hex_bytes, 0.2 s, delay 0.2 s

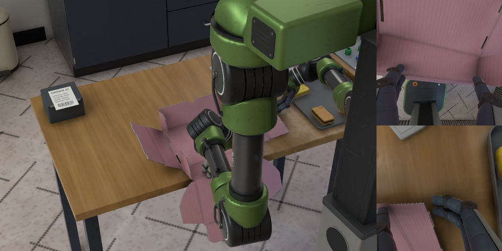R 267 1198 1615, -35 92 14, 90 29 32, 77, tips 0 -100 130, 12 -6 137, -12 -6 136. L 101 1168 1325, 5 96 27, 84 -19 51, 126, tips 0 75 145, 12 -74 147, -12 -74 146. Base. Camera 2009, -1 62 79, 100 1 0

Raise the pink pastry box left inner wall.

7F97C58148008008006348008008008008008008008008008078017DC8008008000008008008008007EF801800800800800800800
